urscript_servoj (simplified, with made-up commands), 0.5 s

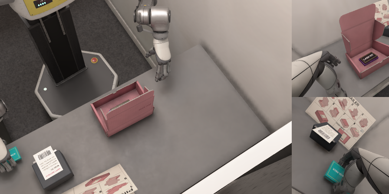R joints -12 29 6 122 20 -73 12, 451 -476 896, -1 -7 -100, 99 -11 0, 54, tips 12 14 134, 25 83 135, 6 84 135, -11 84 132. L joints 5 34 -17 136 33 -86 38, 488 219 988, -10 -26 -96, -98 16 6, 104, tips 9 10 133, 25 -112 135, 6 -112 136, -12 -113 132. Torso joints 853. Base. Camera 958 -236 2170, -29 27 -92, 59 80 5
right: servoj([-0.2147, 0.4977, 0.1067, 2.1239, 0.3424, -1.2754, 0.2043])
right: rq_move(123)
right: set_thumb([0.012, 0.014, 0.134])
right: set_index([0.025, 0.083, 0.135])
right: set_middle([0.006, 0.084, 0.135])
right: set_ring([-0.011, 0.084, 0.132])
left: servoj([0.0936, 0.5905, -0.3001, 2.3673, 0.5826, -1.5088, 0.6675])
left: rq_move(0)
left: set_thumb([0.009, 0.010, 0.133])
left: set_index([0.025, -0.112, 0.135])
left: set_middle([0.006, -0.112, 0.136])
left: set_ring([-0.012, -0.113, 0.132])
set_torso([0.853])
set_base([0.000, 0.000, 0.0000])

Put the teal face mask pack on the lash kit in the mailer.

right: servoj([-0.2061, 0.5077, 0.1098, 2.1576, 0.3498, -1.3181, 0.2207])
right: rq_move(159)
right: set_thumb([0.013, 0.023, 0.134])
right: set_index([0.025, 0.079, 0.135])
right: set_middle([0.006, 0.080, 0.134])
right: set_ring([-0.011, 0.083, 0.132])
left: set_index([0.025, -0.113, 0.135])
left: set_middle([0.006, -0.112, 0.135])
